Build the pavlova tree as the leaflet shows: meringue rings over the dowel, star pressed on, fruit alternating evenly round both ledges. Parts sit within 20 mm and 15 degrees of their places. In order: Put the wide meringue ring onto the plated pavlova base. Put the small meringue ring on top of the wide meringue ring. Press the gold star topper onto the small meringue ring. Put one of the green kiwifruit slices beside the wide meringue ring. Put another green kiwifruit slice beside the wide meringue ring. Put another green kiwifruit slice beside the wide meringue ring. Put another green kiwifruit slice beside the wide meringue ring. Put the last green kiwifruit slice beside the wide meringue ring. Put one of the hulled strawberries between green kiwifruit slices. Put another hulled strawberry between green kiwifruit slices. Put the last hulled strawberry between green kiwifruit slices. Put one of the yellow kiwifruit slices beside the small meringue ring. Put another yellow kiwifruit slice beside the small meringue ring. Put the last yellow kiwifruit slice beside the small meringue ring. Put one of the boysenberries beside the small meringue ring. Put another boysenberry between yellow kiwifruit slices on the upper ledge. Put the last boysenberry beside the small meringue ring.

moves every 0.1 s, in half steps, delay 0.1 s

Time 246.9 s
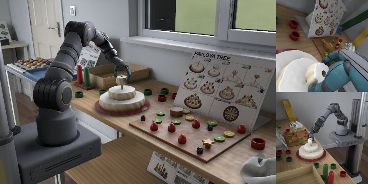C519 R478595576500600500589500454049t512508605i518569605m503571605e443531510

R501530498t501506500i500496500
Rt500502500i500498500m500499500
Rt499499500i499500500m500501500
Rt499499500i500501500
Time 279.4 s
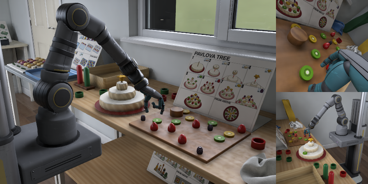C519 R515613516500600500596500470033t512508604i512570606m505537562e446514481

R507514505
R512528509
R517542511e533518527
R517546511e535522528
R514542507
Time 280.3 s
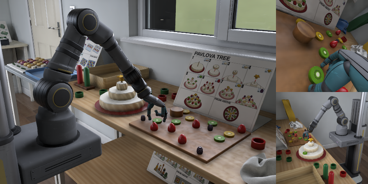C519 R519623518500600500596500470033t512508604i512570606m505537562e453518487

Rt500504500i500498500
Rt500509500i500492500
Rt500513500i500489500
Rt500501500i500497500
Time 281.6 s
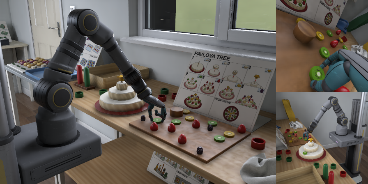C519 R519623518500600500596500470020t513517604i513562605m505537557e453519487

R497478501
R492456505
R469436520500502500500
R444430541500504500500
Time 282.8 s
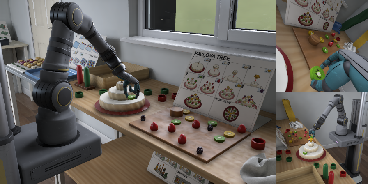C519 R489602539501600500593499462018t512518604i513561605m505537555e440513484

R393480576499508502500
R396494574500508500500
R410522565500508500500
R427546552
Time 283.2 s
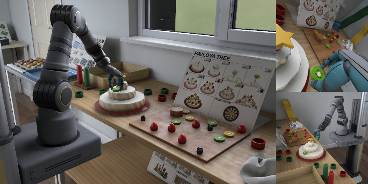C519 R470598552500600500591500458018t512518604i513561605m505537555e438516491

R453564534499504502500
R474568518501504503500
R491558507502502501500
R497544501m500500499
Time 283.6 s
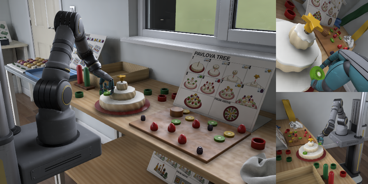C519 R460608559500600499589500455018t512518604i513561605m505537555e437522501

R501526498t500502500i500498500
Rt500499500i500501500m500500501
Rt500498500i500502500m500500501
Rt500498500i500502500
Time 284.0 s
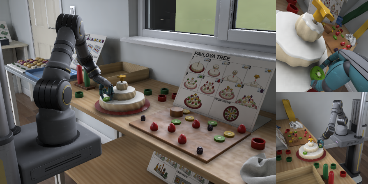C519 R460614559500600500589500454019t512518604i512562605m505537555e437524503

Rt500497500i500502500
Rt500495500i500504500m500500501
Ri500504500m500500504
Rm500500505
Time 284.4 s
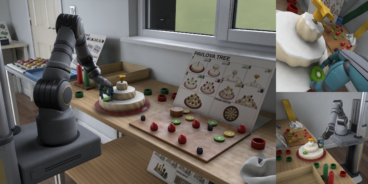C519 R460614559500600500589500454024t512514604i512565605m505537556e437524503

Rm500500505
hold
Rm500500502
Rt500499500
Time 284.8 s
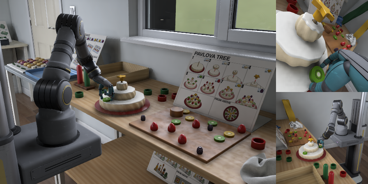C519 R460614559500600500589500454028t512511604i512567605m505537562e437524503

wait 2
R505476498500502500500
R516456491500506500500t500497500i500503500
R546456472503514499500
R580474451505520498500
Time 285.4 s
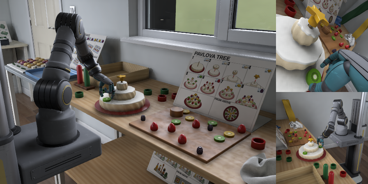C519 R461609559500600500588500453030t512510604i512569605m505537562e437523502

R607492435505526498500
R616502428506530496500
R619506427506532496500
R617510426507534494500e535498481
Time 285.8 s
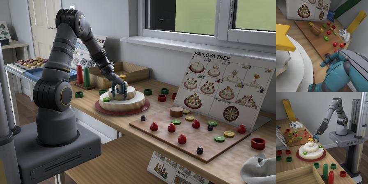C519 R478608548502600504580500440032t512508604i512570605m505537562e440519496

R616510428507536494500
R616512428505536493500
R616510428505536493500
R616510428505536491500
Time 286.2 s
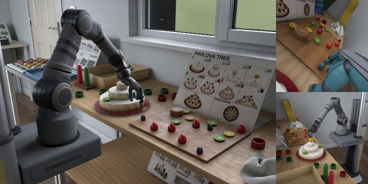C519 R498610536507600506565500424033t512508604i512570605m505537562e446519493

R616510428505534491500
R616510430505532491500
R610510434505528493500
R599510439502524494500
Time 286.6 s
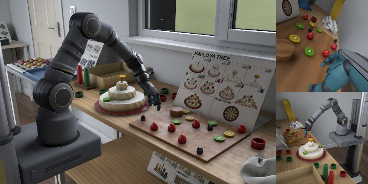C519 R518611524512599507549500413033t512508604i512570605m505537562e453522493

R581508449501518496500
R561506461501512496500
R536504477
hold
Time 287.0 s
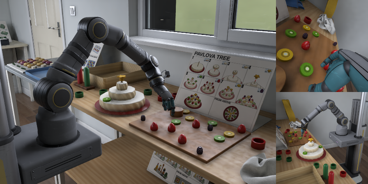C519 R532613516515599507539500408033t512508604i512570605m505537562e460526494

hold
hold
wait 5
R509512499
R518526498
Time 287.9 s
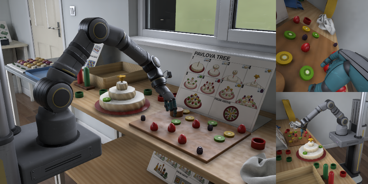C519 R533613515516598507539500408033t512508604i512570605m505537562e460526494

R526540499
R527544497
R522542498
R516534497
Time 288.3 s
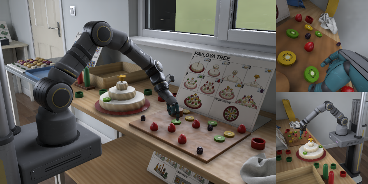C519 R536619515516599507539500408033t512508604i512570605m505537562e464530496

R509522499
hold
hold
Rt500504500i500497500
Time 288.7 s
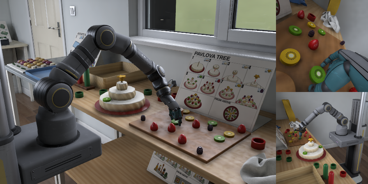C519 R538623515516599507539500408033t512508604i512570605m505537562e466533497

Rt500509500i500491500
Ri500490500
Rt501505500i501496500m500500499
Rt501507499i501495499m500500497
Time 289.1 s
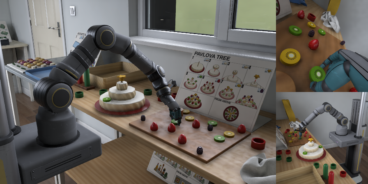C519 R538623515516598507539500408023t512514604i512563605m505537562e466533497

hold
Rt500507499i500494499m500500497
Ri500493499m500500497
hold
Rm500500497
Rt501507499
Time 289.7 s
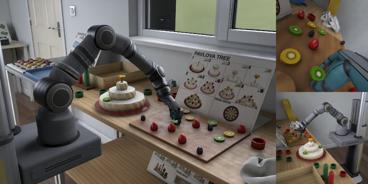C519 R538623515516598507539500408020t512516604i512562605m505537557e466533497

hold
hold
R494478504500498500500
R486458510500492500500i501494499m500501499e485474484
R462448528500480500500e467458479
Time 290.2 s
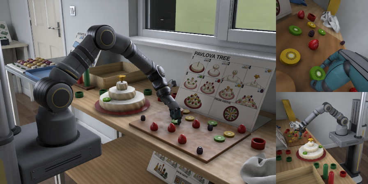C519 R538623515516598507539500408019t513517604i512562605m505537555e466532497

R439452544500468500500
R423460557500460500500
R422470561500456500500
R425476558500454500500
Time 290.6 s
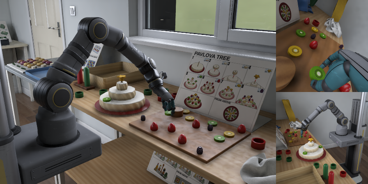C519 R529614522515598510553500415019t513518604i513561605m505538554e459525494

R429482555499454502500
R429484553499454502500
R432486552500454500500
R432486552500454500500
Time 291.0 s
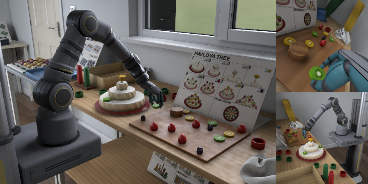C519 R517611531512598513574500433019t513518604i513561605m505538554e451519491

R432486552500454500500
R429486555499454502500
R426488556499454502500
R423490559500454500500t499505499i501494499
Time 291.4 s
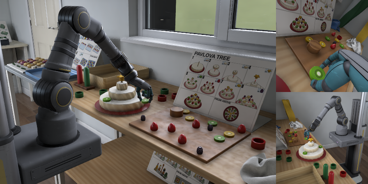C519 R504609541508598515590500456019t513518604i513561605m505538554e445516488

R422496561500456500500
R431508553500464500500
R446522542501472503500
R467532526
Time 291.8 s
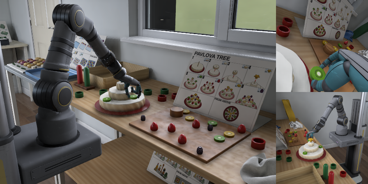C519 R491608551504599517598499480018t512518604i513561605m505538554e441515487

R485534512502492501500t500504500i500496500
R497524503t500501500i500499500
Rt500499500i500501500
R501504498500500500500t500499500i500501500
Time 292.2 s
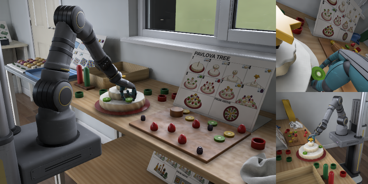C519 R487613554502598517599500487019t512518604i513561605m505538554e441516490

Rt500498500i500502500
Rt500498500i500502500
Rt500496500i500504500
hold
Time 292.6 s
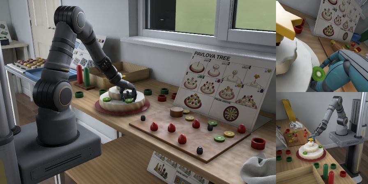C519 R487614554502598517599500487022t512516604i513564605m505538554e441516490

Ri500502500m500500501
R502498501t501498500i500501500m500499504
Rt501498500i500501500m500499506
Rm500499506
Ri500501500
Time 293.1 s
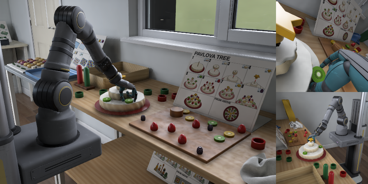C519 R487614554502598517599500487027t512512604i513567605m505537558e441516490

Ri500501500m500500502
Rm500500501
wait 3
R506476496
R515456488t500497500i500503500
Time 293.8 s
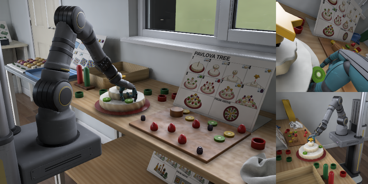C519 R487614554502598517599500487028t512511604i513568605m505536562e441516490

R548456473497500501500
R582472456496500500500
R611490443493500502500
R622500436493500502500
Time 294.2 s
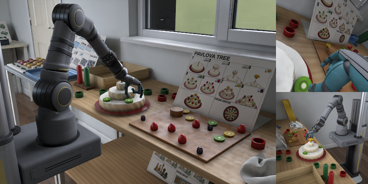C519 R495607549502599516599500487032t512509604i513570605m505536562e441514486

R624506435493500502500
R624508435494500500500
R622508436494500500500
R622508436492500499500
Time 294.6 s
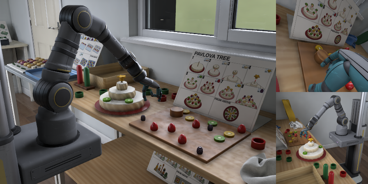C519 R516608538501599511599501487032t512508604i513570605m505536562e448516485

R622508436492500499500e562524495
R622508436492500499500
R622508436494500500500
R622510436494500500500
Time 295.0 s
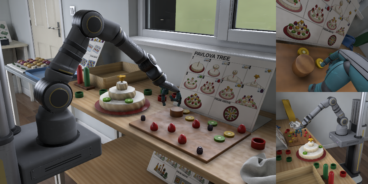C519 R537610528501600506599500488032t512508604i513570605m505536562e457520485

R624510437494500500500
R622510436494500500500
R614508440494500500500
R604506445
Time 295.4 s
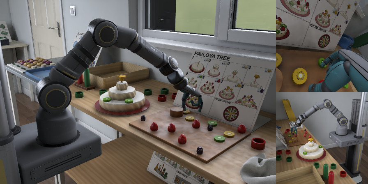C519 R558612516500600502599500488032t512508604i513570605m505536562e470527482

R584506457496500499500
R564504466
R537502480
hold
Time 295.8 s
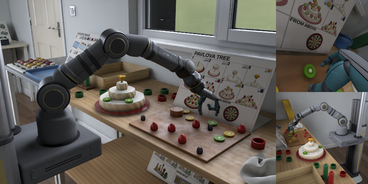C519 R572613509500600500599500487032t512508604i513570605m505536562e479535479

R505500498
R502500501500500500500
hold
hold
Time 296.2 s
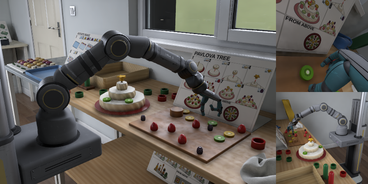C519 R573613508500600500599500487032t512508604i513570605m505536562e480537479

hold
R504514506
R509528510
R514542514
R514546514
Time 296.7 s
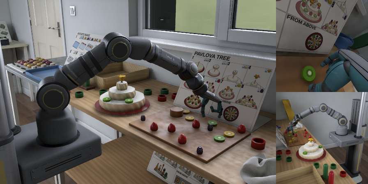C519 R574616509500600500599500487032t512508604i513570605m505536562e481539480

R511542510
R506534507
R503520503
hold
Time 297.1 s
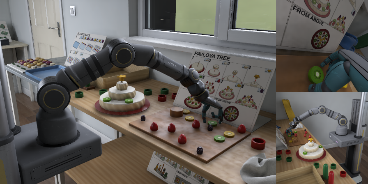C519 R576623511500600500599500487032t512508604i513570605m505536562e484544482

hold
Rt501504500i500497500
Rt501510500i500491500
Rt501506500i500493500
Rt500505500m500500499
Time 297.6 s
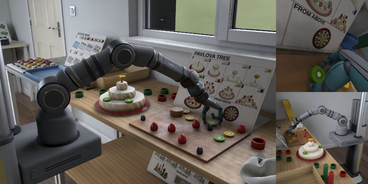C519 R576623511500600500599500487027t513512604i513567605m505536562e484545482

Rt500506499i500494499m500500497
Rt500504500i500496500
Rm500500497
Rm500500498
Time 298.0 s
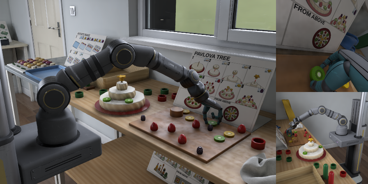C519 R576623511500600500599500487022t513516604i513563605m505536559e484545482

Rt500504500i501496500
Rt500505499
hold
Rt500505499i500495499m500500499
hold
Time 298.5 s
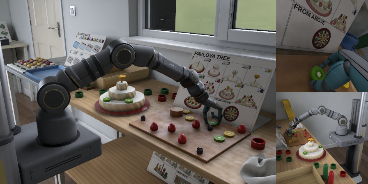C519 R576623511500600500599500487020t513517604i513563606m505536558e484545482

R500488500500498500500
R497466503500496500500
R482442515500488500500
R456430537500478500500t500505499
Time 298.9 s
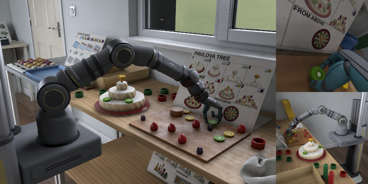C519 R576621511500600500599500488020t513517604i513562605m505536557e484544482

R434434559500468500500i500495499m500501499
R415446575500460500500e455438488
R408462581499456502500t500506499i501494499
R408474581499454502500i501494499m500500499
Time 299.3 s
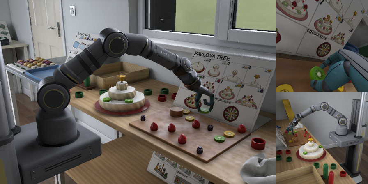C519 R567611520501600500600499504020t513517604i512562605m505537556e477534480

R411484578499454502500
R415488575500454500500m500500498
R418488572500454500500
R419488570499454502500
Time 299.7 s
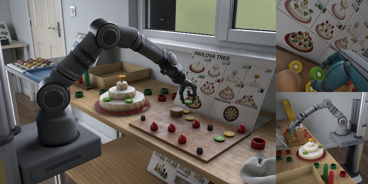C519 R551607533501600500595499531019t513518604i513561605m505537555e471527479

R420488571501454503500
R421488569501454503500
R420488571502454501500
R420490571500454500500
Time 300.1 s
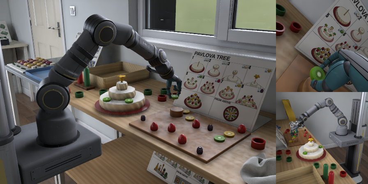C519 R537605545500600500583500556019t513518604i513561605m505537554e468524477

R418490572500454500500
R417490574499452502500e512508496
R414490577501452503500e517512500
R411492580501454503500e518516509
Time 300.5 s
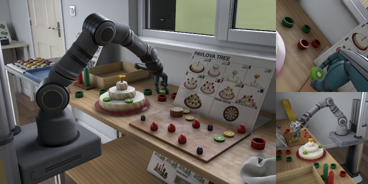C519 R523603558501600499564500577019t513518604i513561605m505537554e468524477

R408500581502456501500e514518520
R409514579500460500500e515522529
R424528568500466500500e515526533
R446544548500474500500
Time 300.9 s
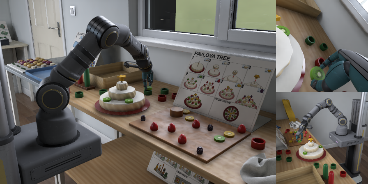C519 R508603572500600500542500591018t513518604i513561605m505537554e471527480

R468552529502482501500
R484550513502490501500
R494536504t500503500i500497500
R500520500t500499500i500500501
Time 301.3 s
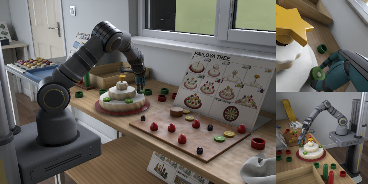C519 R500611578500600500530500595018t513518604i513561605m505537554e473531485

Ri500501500
Rt500498500i500502500
Rt500498500i500502499
Rt500497500i500503500
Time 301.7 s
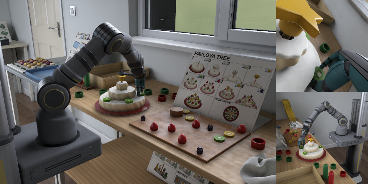C519 R500614579500600500530500596021t513516604i513563605m505537554e474532485

R501498498t500496500i500503500
hold
Rt500497500i500502500m500499504
Ri500502500m500500505
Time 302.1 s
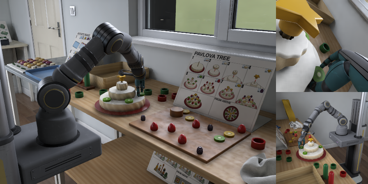C519 R500614579500600500530500596026t512513604i513566605m505537554e474532485

Rm500500505
Rm500500505
hold
hold
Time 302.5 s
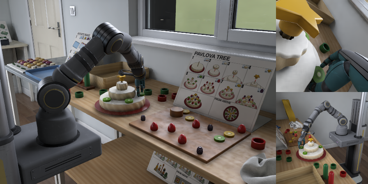C519 R500614578500600500530500596028t512511604i513568605m505537560e474532485

R505476493500504500500m500500501
R513454483500510500500t500497500i500503500
R533452450500522500500
R556468418500532500500
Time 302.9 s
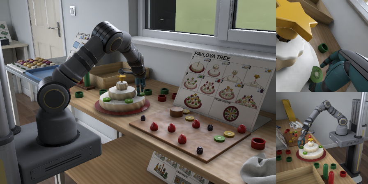C519 R501611578500600500532500595029t512511604i513568605m505537562e473530484

R572484399500542500500
R576494394500546500500
R572498397499548502500
R569500400499548502500
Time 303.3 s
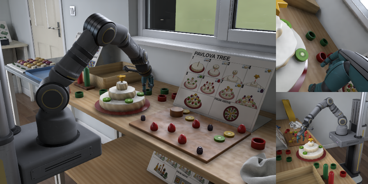C519 R511606563500600501552499586032t512509604i512570605m505537562e468523477

R565500405500548500500
R564500408498548499500
R562500412498548499500
R562500414498548499500
